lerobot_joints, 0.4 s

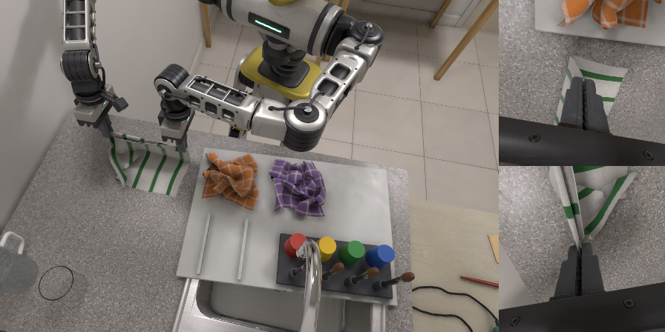R joints 112 50 -117 95 -80 70 -69, 505 -257 271, 16 6 -99, 93 34 17, 3. L joints 93 2 -90 85 83 -93 13, 435 -60 272, 16 6 -98, 93 33 17, 2. Torso joints 443. Base. Camera 730 299 1011, -41 -22 -89, -52 85 3
{"right_j1.pos": 111.9, "right_j2.pos": 50.1, "right_j3.pos": -116.8, "right_j4.pos": 95.1, "right_j5.pos": -80.3, "right_j6.pos": 70.3, "right_j7.pos": -68.6, "right_grip.pos": 3, "left_j1.pos": 93.1, "left_j2.pos": 1.8, "left_j3.pos": -89.7, "left_j4.pos": 85.1, "left_j5.pos": 83.3, "left_j6.pos": -92.9, "left_j7.pos": 12.6, "left_grip.pos": 2, "t1.pos": 442.7, "forward.pos": 0.0, "left.pos": 0.0, "turn_left.pos": 0.0}

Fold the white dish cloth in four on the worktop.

{"right_j1.pos": 111.5, "right_j2.pos": 53.2, "right_j3.pos": -120.3, "right_j4.pos": 100.5, "right_j5.pos": -82.4, "right_j6.pos": 69.3, "right_j7.pos": -66.6, "right_grip.pos": 0, "left_j1.pos": 89.4, "left_j2.pos": 1.1, "left_j3.pos": -90.7, "left_j4.pos": 88.3, "left_j5.pos": 83.2, "left_j6.pos": -91.3, "left_j7.pos": 16.7, "left_grip.pos": 1, "t1.pos": 444.8, "forward.pos": -0.1, "left.pos": 0.0, "turn_left.pos": 0.0}
